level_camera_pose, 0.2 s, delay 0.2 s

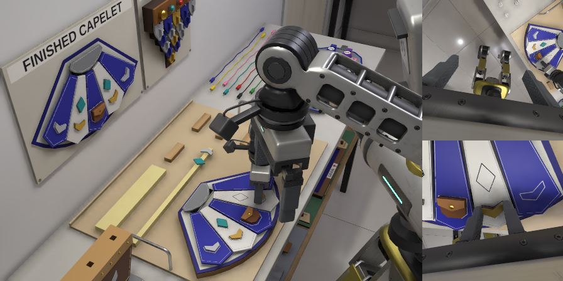R 120 916 914, 0 100 0, 15 0 99, 35. L 89 500 518, 0 100 0, -21 0 98, 110. Base. Camera 1800, 0 63 78, 100 0 0
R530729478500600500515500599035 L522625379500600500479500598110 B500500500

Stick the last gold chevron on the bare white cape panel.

R530731478499600500514500599050
